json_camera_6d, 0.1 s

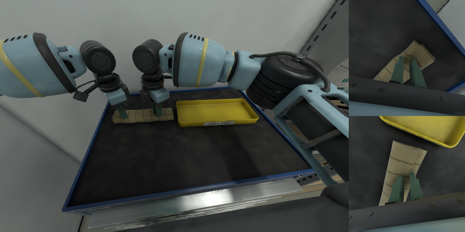R -67 -14 460, -1 70 72, 59 58 -56, 13. L -199 -7 452, 0 69 72, -59 -58 56, 14. Base. Camera 354, 0 -70 -71
{"right": {"position": [-0.067, -0.014, 0.460], "rotation": [0.805, -0.422, 0.417, 0.593, 0.581, -0.557], "gripper": 0.013}, "left": {"position": [-0.199, -0.007, 0.452], "rotation": [-0.805, 0.426, -0.414, -0.594, -0.580, 0.558], "gripper": 0.014}, "base": [0.000, 0.000, 0.000]}

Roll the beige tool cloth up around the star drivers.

{"right": {"position": [-0.070, -0.038, 0.487], "rotation": [0.805, -0.422, 0.417, 0.593, 0.578, -0.560], "gripper": 0.014}, "left": {"position": [-0.203, -0.030, 0.480], "rotation": [-0.805, 0.424, -0.415, -0.593, -0.579, 0.560], "gripper": 0.014}, "base": [0.000, 0.000, 0.000]}
